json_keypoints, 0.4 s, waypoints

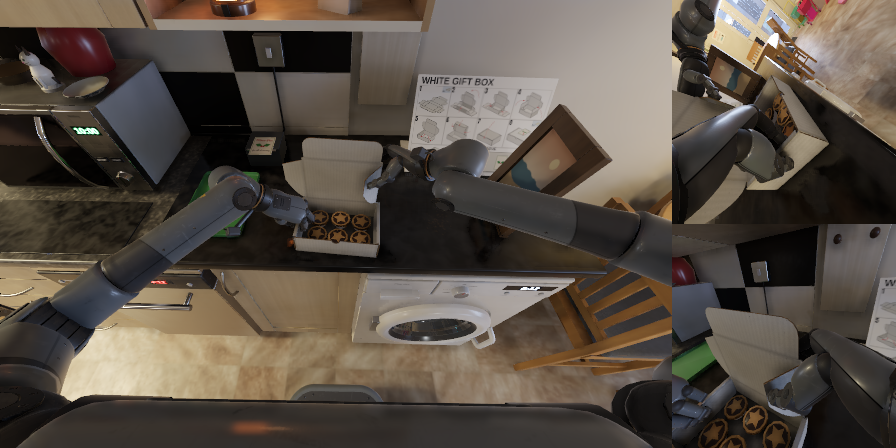R 601 -80 168, 0 67 -74, 99 11 9, 32, tips 18 21 124, 26 71 125, 6 69 124, -13 40 65. L 533 108 51, 31 -8 -95, 7 100 -6, 3, tips 15 -36 123, 24 -55 125, 6 -56 123, -14 -42 56. Base. Head 1 52. Camera 121 0 590, 61 1 -79, 1 -100 0
{"right": {"points": [601.2, -160.8, 256.8, 574.9, -83.2, 165.3, 626.5, -77.5, 170.1], "thumb": [18.3, 21.5, 123.6], "index": [25.7, 70.8, 124.7], "middle": [5.6, 69.4, 124.4], "ring": [-13.1, 40.4, 65.2]}, "left": {"points": [495.3, 117.1, 164.2, 533.5, 119.6, 49.9, 531.9, 96.5, 51.2], "thumb": [15.4, -36.0, 123.0], "index": [24.2, -55.1, 125.2], "middle": [5.6, -56.2, 123.4], "ring": [-13.5, -42.4, 56.2]}, "base": [0.0, 0.0, 0.000], "head": [0.014, 0.914]}

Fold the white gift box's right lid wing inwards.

{"right": {"points": [605.7, -155.2, 263.3, 564.2, -95.8, 162.0, 629.4, -79.1, 167.6], "thumb": [18.3, 12.1, 123.7], "index": [25.6, 74.9, 124.4], "middle": [5.6, 76.2, 124.3], "ring": [-13.2, 40.2, 66.4]}, "left": {"points": [496.9, 118.6, 150.6, 533.3, 120.0, 35.8, 531.9, 100.1, 36.9], "thumb": [20.7, -66.6, 108.3], "index": [22.3, -36.7, 117.1], "middle": [5.6, -42.9, 116.4], "ring": [-13.4, -42.4, 56.1]}}
